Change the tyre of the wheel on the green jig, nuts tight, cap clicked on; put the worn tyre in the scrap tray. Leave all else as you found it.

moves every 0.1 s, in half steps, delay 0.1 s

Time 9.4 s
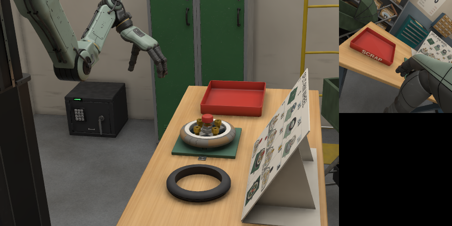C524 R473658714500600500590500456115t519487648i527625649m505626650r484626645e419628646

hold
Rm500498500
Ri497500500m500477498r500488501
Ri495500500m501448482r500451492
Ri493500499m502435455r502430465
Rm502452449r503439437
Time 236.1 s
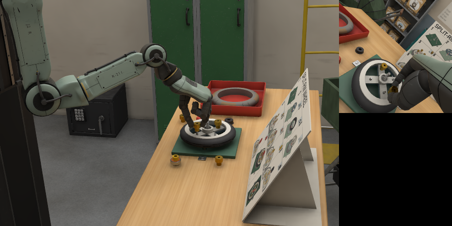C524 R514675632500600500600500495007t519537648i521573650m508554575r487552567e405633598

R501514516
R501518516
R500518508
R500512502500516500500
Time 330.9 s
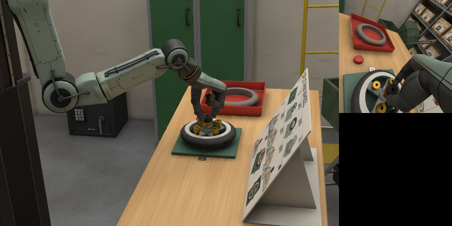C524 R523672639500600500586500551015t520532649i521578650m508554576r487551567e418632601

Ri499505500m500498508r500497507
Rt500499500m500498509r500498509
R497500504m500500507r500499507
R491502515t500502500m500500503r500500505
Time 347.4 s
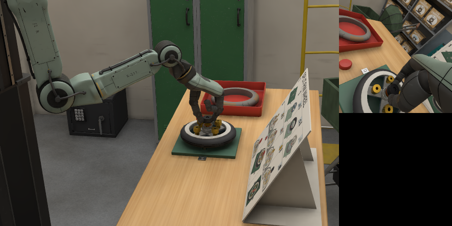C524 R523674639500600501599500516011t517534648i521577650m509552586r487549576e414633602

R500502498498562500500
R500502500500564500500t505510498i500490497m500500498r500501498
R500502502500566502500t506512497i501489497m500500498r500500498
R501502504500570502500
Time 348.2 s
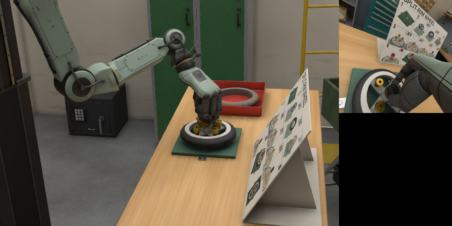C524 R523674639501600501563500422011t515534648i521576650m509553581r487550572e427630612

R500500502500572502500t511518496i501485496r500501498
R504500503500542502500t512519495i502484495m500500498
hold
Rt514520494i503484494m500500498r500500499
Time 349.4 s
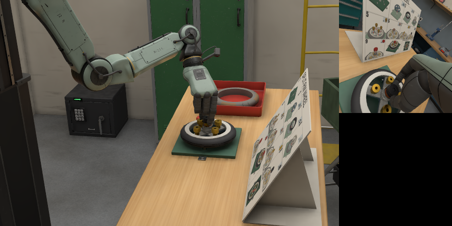C524 R523674639500600499527499404013t512533648i521577650m509553579r487551570e438625621

Rt505493500i499508499m500499503r500499503
Rt507489500i499514499m500498505r500499506
Rt505491501i499511500m499498505r500499506
Rm499500507r500499506
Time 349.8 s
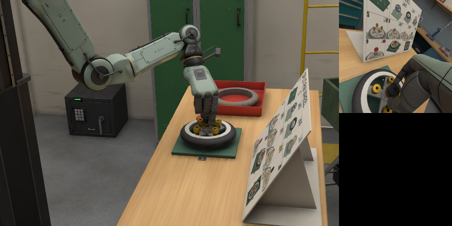C524 R523674639500600500527500404026t518524648i520587649m509552582r487550574e439625621

Rm499501506r500499504
R500494500t501500500
R500474500
R500454502500496500500r500500501
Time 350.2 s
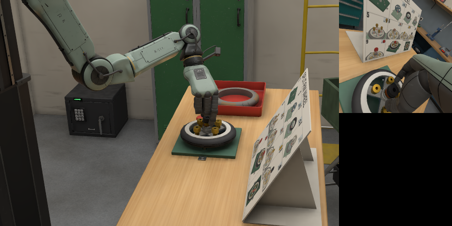C524 R523673639500600500527500404031t519521649i519591650m508552589r487548579e439625621

R499440504500488500500
R497440516500478500500
R493454546500474500500
R490474573500472502500
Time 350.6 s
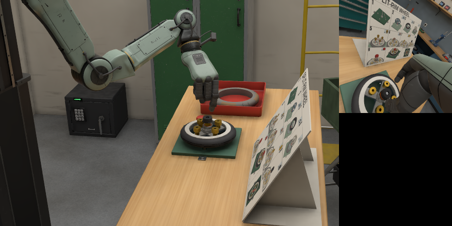C524 R523660642500600500538500407031t519522649i519591650m508552589r487548580e438625621

R489502588500466502500
R489528590500462500500
R488546583500464500500
R487554577502466500500
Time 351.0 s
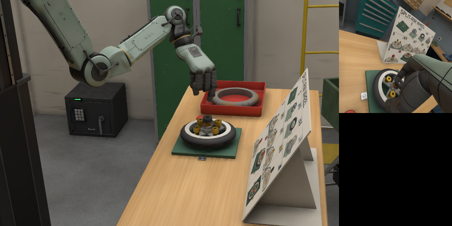C524 R520663661500600499560499420031t519522649i519591650m508552589r487548580e436624626

R489564569502466498500
R491570559502470498500
R494568542502476500500
R497558524502482500500
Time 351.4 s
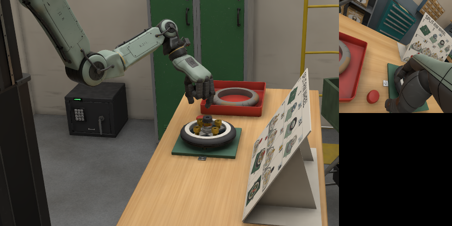C524 R518676675500600499577499437031t519522649i519591650m508552589r487548580e433625628

R498534510
R498510500
hold
hold
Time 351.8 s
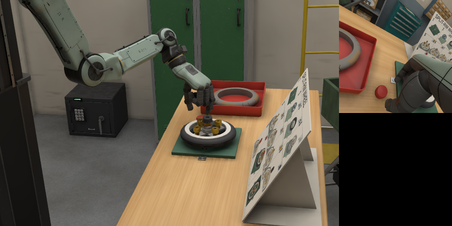C524 R518682677500600499581500441031t519522649i519591650m508552589r487548580e432625628

R506514509
R511528518502500500500
R511536518
R508538514
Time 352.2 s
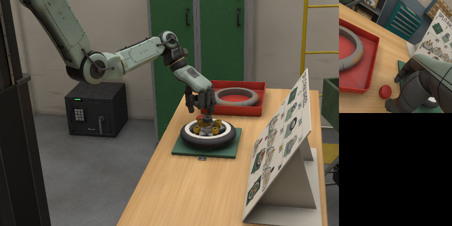C524 R519685679500600500581500441031t519522649i519591650m508552589r487548580e433624630

R503530507
R502518500
R500508500
R500502500
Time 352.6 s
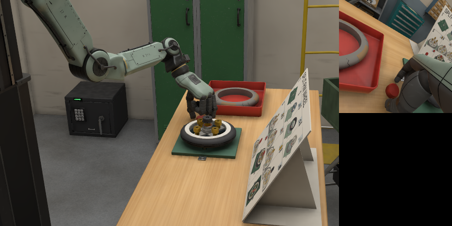C524 R520692680500600500581501441031t519522649i519591650m508552589r487548580e435623632

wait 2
Rt500503500i500497500
Rt500505500i500495500
hold
Rt500504500i500495500
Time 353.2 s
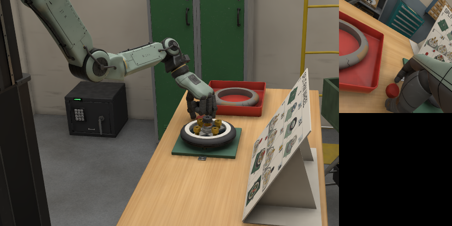C524 R520692680500600500581500441028t519524649i519590650m508552589r487548580e435623632

Rt500504500i500495500
hold
Rt500504500i501495500
Rt500504500i501494500
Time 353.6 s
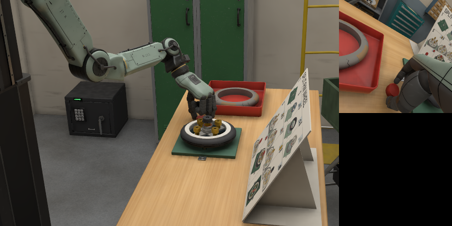C524 R520692680500600500581500441022t520528649i519586650m508552589r487548580e435623632

Rt500504500
Rt500501500i500497500
Rt500505499i500494499r500500499
Rt500510497i501488497m500500497r500500496
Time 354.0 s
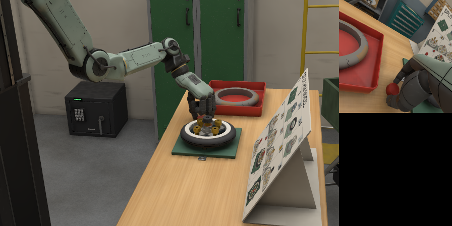C524 R520692680500600500581500441018t520531649i520584651m508552589r487548580e435623632

Rt501515496i502483496m500500496
Rr500500496
R500486498500496500500m500500496r500500497
R499460496500492500500m500500496r500500497
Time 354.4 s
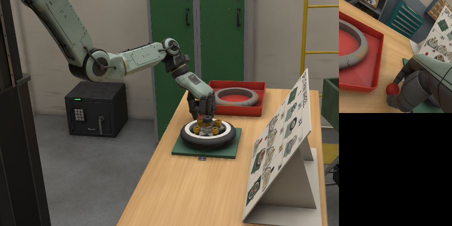C524 R520692680500600500581500441016t519532648i520582650m508552585r487549575e435623632

R501438486500486498500t501515496r500500497
R502430468500478500500m500500496r500501497
R503426452500470500500
R506428438500466500500m500500496r500501497
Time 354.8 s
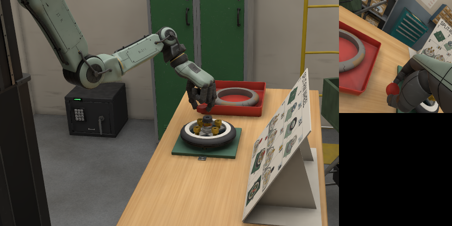C524 R520678676500600501588500453016t519532648i520582650m508552580r487549572e431626626

R506434428500462500500
R506440418498458500500t502514497m500501497r500501497
R506448414498456500500
R507456412500456500500
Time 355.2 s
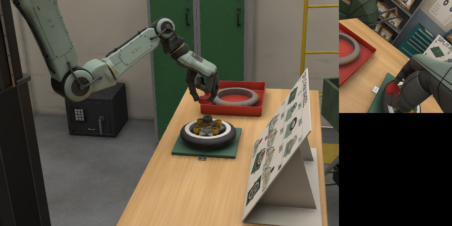C524 R521664660500600500598500481016t519532648i520582650m508553577r487550568e424630614

R507470412500454500500m500501499r500501499
R507498422500452500500
R506524438500458500500
R502542466498476500500
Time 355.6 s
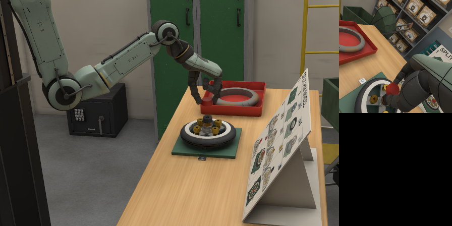C524 R523661642500600501599500516017t520532648i520582650m508554575r487551567e419632604

R502546490
R500530500
R500508502500500498500
hold
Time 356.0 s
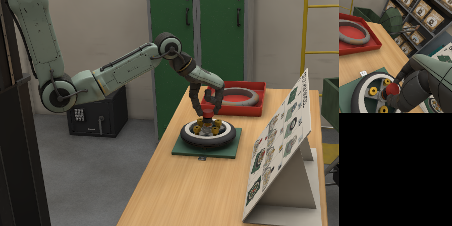C524 R523668639500600500597500523017t520532648i520582650m508554575r487551567e416633602

R500500500500500500500
R500502498
R498506500
R498512500
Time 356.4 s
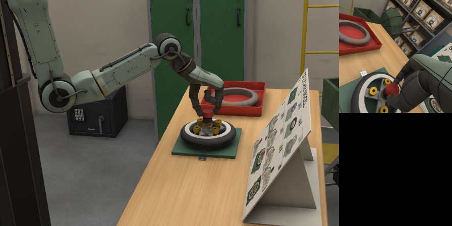C524 R523668639500600500597500523017t520532648i520582650m508554575r487551567e415633602

R498514500
R498512500
hold
hold
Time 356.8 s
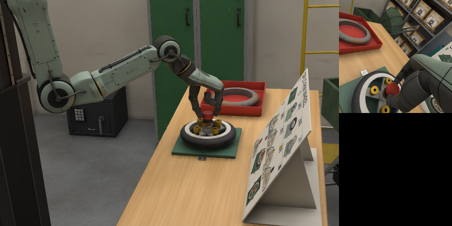C524 R523670639501600500597499523017t520532648i520582650m508554575r487551567e415633602

hold
R498496498
R498486498
R500486500
